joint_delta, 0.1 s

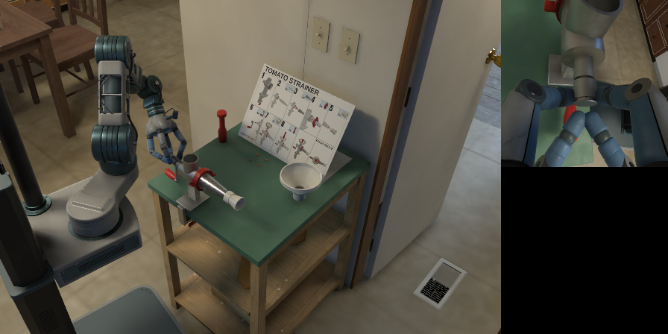R joints -36 -18 31 121 42 64 -129, 390 151 898, -14 -69 -71, -89 41 -22, 17, tips 0 -26 156, 28 0 156, 0 10 149, -9 0 150. Torso joints 587. Base. Camera -181 -1088 2031, 45 61 -66, 81 -59 0

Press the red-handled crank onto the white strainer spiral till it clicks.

R494497504487505511499485t500514494i473503485m500493496r507500495 B500500500
